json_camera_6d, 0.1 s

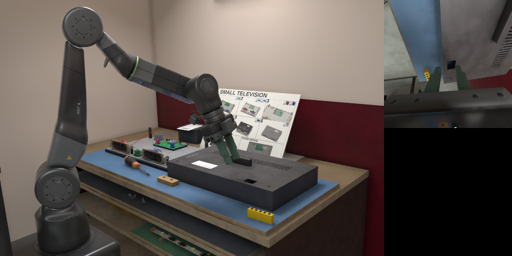R 118 88 1095, 40 91 11, 62 -35 70, 29. Base. Camera 482, -4 -97 -23
{"arm": {"position": [0.118, 0.088, 1.095], "rotation": [-0.678, 0.213, 0.704, 0.619, -0.350, 0.703], "gripper": 0.029}, "base": [0.000, 0.000, 0.000]}

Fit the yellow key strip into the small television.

{"arm": {"position": [0.141, 0.110, 1.044], "rotation": [-0.662, 0.274, 0.697, 0.625, -0.311, 0.716], "gripper": 0.029}, "base": [0.000, 0.000, -0.001]}
